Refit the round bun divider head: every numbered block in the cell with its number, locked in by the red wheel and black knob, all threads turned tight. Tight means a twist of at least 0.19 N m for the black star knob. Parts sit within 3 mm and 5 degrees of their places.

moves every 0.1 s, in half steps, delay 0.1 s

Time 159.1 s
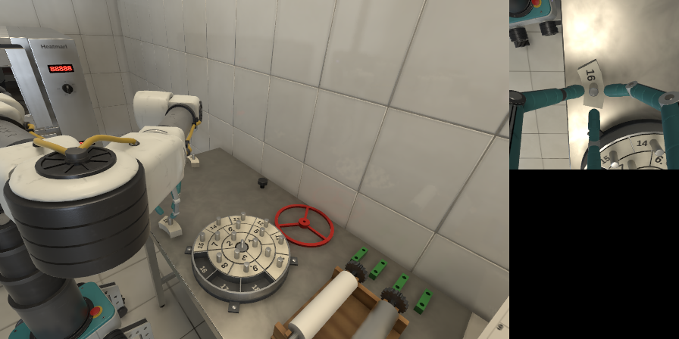C530 R445617384500600500598500520025t500481700i517510700m484510700e459538297

R497540499t500506500i494497500m505497500
R497534499t500506500i495497500m505497500
R496524500t500506500i495497500m505497500
R496512500t500500499i499499500m505497500
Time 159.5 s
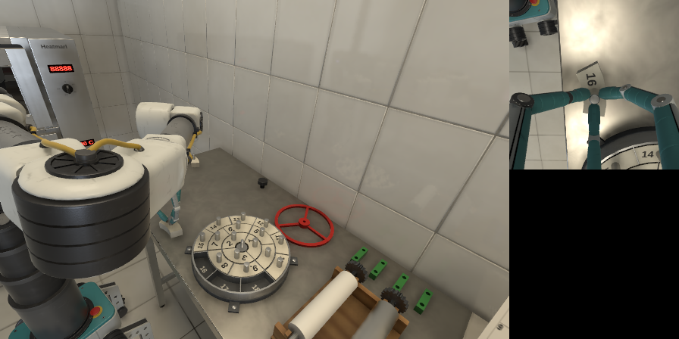C530 R445623384500600500598500520012t500488700i511507700m489506700e459539297

Rt500504498i494496497m505497498
Rt500508497i489494495m510495495
Rt500513496i484492493m514493493
Rt500512496
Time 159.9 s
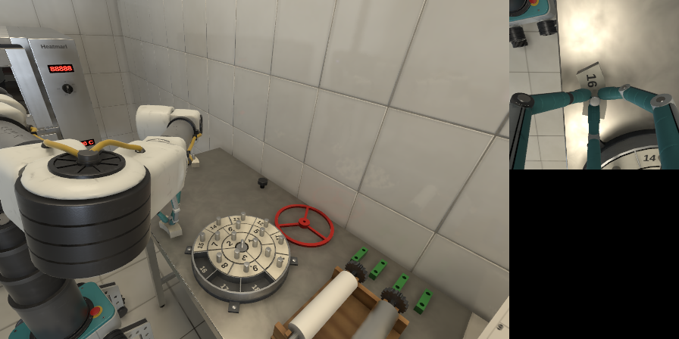C530 R445624384500600500598500520009t500490699i511506699m491505699e459539298

Rt500511496
Rm514492494
hold
hold
R498482501
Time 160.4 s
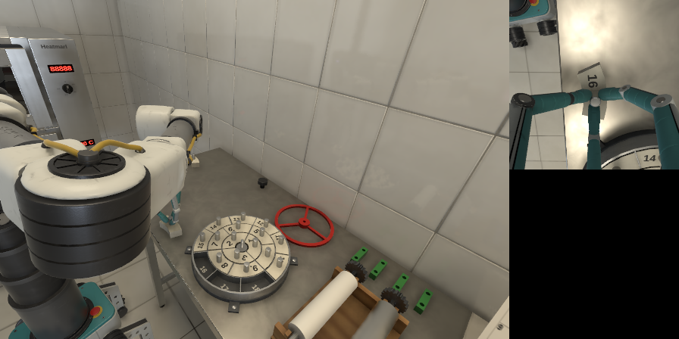C530 R445624384500600500598500520009t500491699i510506699m491505699e459539298

R497460499
R499424498499506498500
R502398495499514498500
R509396488500538500500
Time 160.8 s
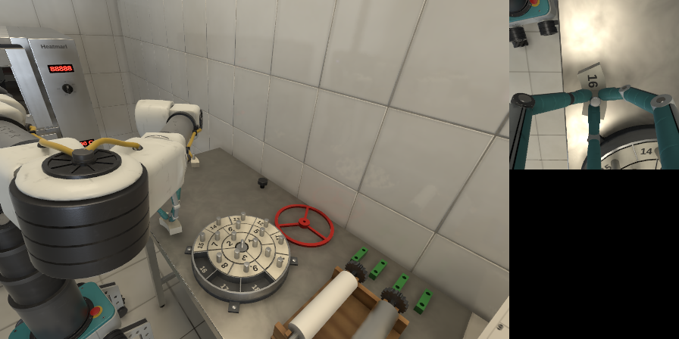C530 R445619384500600500598500519009t500491699i510507699m491505699e459538297

R515414478500562500500t500510497i486491494m515494494
R523446468500590500500
R528472461500608500500t500507498i485490494m517498495e464486452
R534490458500620500500e458488450
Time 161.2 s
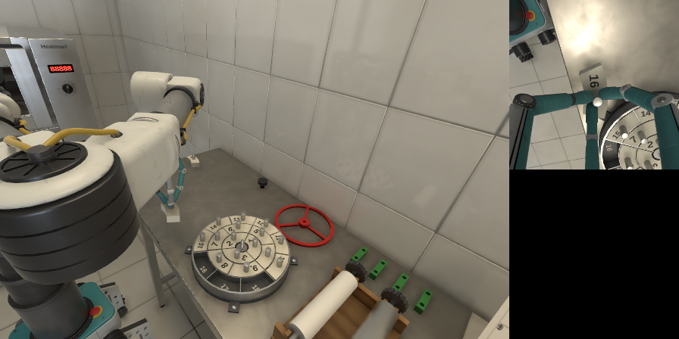C530 R448605381500600500599500490006t500494698i512506700m490502699e456535293

R534496455500624500500t500504498i481493493m517499494e456488451
R534498455500624500500e456488451
R534496455500624500500t500503499i480496494
R534496455500626500500i481497493
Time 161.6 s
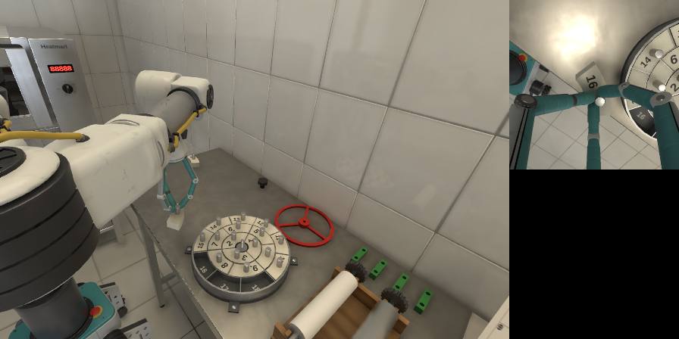C530 R454604374500600500571500429005t500495697i513504699m492504699e450534286

R534496455499626498500i480497493
R534498455499626498500t500502499i480497493
R535498457499624498500i480497493m516498494e463490468
R535496457499626498500e463490468
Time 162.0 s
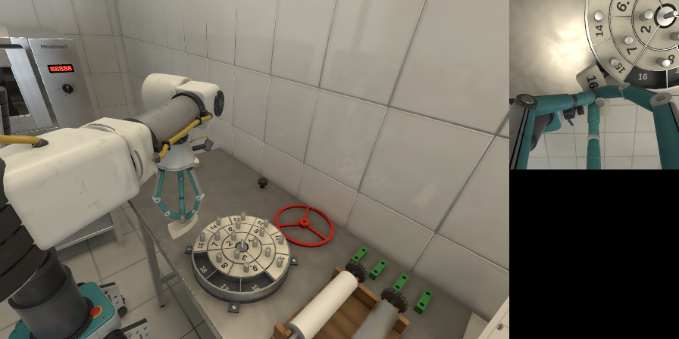C530 R460604367500600500508500400005t500495698i512504700m491504699e444531280

R535496457501626497500t500501500i480498493m517498494e463490471
R534496455499626498500e465490471
R534496455499626498500i480498493e467488475
R534496455500624500500e468488477
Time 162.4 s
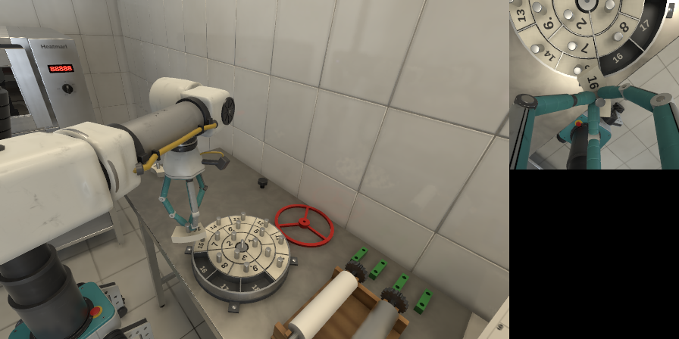C530 R466604360500600499442500419006t500495698i512505700m491505699e439530276

R535498457500624500500e472492479
R531500462499612498500t501500500i480497493
R527506466499598498500
R518524476499570498500
